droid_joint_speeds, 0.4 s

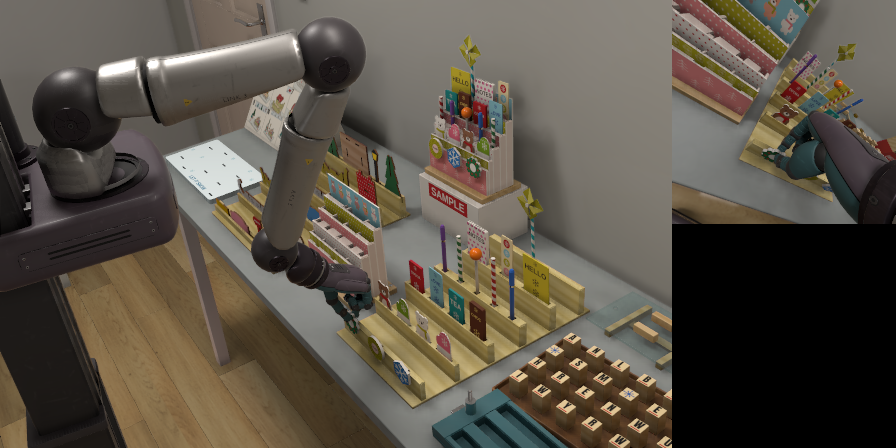R joints 14 87 9 115 -6 -59 -17, 411 19 66, 5 1 -100, 99 9 5, 0, tips 15 38 124, 16 54 125, 6 44 74, -10 40 65, -21 39 59. Torso joints 960. Base. Camera 81 -1037 917, 25 82 -51, 92 -36 -13

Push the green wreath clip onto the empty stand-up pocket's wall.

[-0.14, -0.39, 0.16, 0.24, 0.33, 0.19, -0.10, 1.00, 0.000, 0.000, 0.000, 0.000, 0.003, 0.002, 0.000, 0.000, -0.006, 0.000, 0.000, -0.006, 0.002, 0.003, -0.005, 0.002, 0.000, 0.000, 0.000]
